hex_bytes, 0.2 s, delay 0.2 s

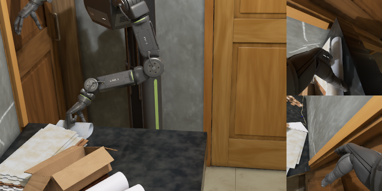R -525 591 1905, 0 100 0, -82 0 -57, 81, tips 13 -10 103, 18 89 104, 3 90 105, -11 90 102, -24 88 86. L -359 1021 1793, 7 89 -45, 98 3 21, 57, tips 13 11 103, 13 -80 105, 5 -36 63, -8 -33 55, -18 -33 50. Camera 1791, -2 44 90, 100 5 0

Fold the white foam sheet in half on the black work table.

8008008008008008000008008008008008008008008008008008008008008008007F77FB7DC8B780C7E550F800800800800800800800800800800800800800800800
